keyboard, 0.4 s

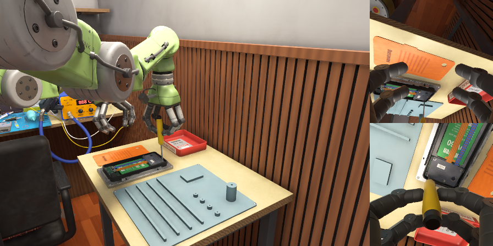R -61 296 740, 0 100 0, -83 0 56, 11, tips 19 -14 130, 18 13 131, -18 6 130, -18 -6 130. L -224 323 863, 34 90 -26, 60 0 80, 60, tips 18 38 138, 18 -38 139, -18 -39 139, -18 38 139. Base. Camera 1218, 0 34 94, 100 0 0

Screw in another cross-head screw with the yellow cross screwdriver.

R> d9 s13 e49 x11
